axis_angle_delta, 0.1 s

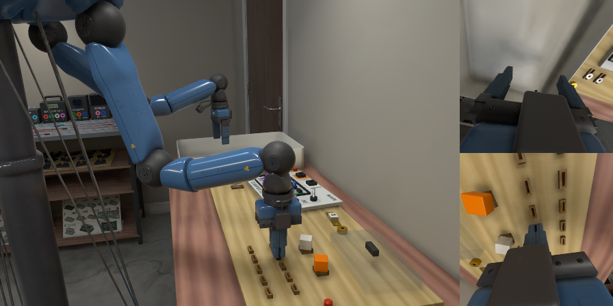R 272 -601 35, 0 0 -100, -85 52 0, 4. L 616 20 134, 0 0 -100, -34 -94 0, 94. Base. Camera -293 -1116 497, 62 74 -28, 76 -65 -4

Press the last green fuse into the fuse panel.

right position: 0.1 0.1 1.0; rotation: -0.92 -0.38 0.00 1.5; gripper: 0.0
base: 0.0 0.0 0.0
